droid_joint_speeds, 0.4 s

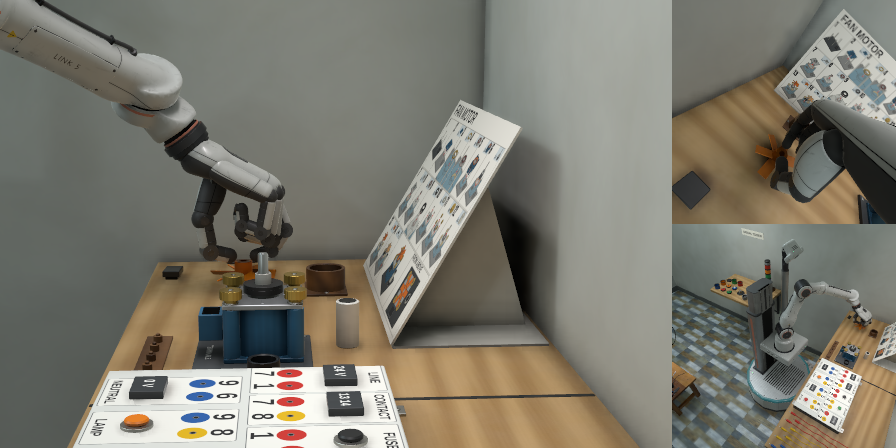R joints -54 13 101 -48 48 48, 485 470 37, 0 0 -100, 97 25 0, 6, tips 25 45 155, 26 85 156, 9 61 95, -14 58 85, -30 57 76. Torso joints 302. Base. Camera 672 -1046 390, -4 98 -19, 100 4 0

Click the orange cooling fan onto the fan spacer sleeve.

[0.25, -0.37, 0.16, 0.23, 0.07, -0.48, 1.00, 0.000, 0.000, 0.000, 0.000, 0.000, 0.000, 0.000, 0.002, -0.007, -0.002, 0.001, -0.006, -0.001, 0.003, -0.007, 0.000, 0.000, 0.000, 0.000]
